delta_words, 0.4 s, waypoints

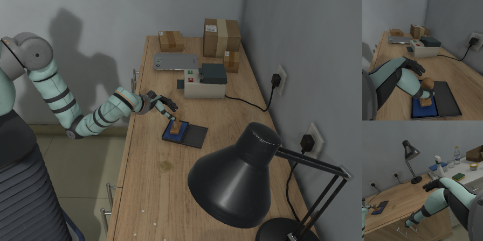R -338 419 322, 43 46 78, 85 9 -52, 81, tips 13 -10 103, 18 89 104, 3 90 105. L -1 622 812, 80 59 -7, -4 -6 -100, 48, tips 12 -9 104, 18 -70 105, 4 -70 105. Camera 711, 2 63 78, 100 -4 0

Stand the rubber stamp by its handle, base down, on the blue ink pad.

R right 0 tipaway 0 L left 38 up 59 away 3 tipaway 0 open 15t500507500i500493500m500493500
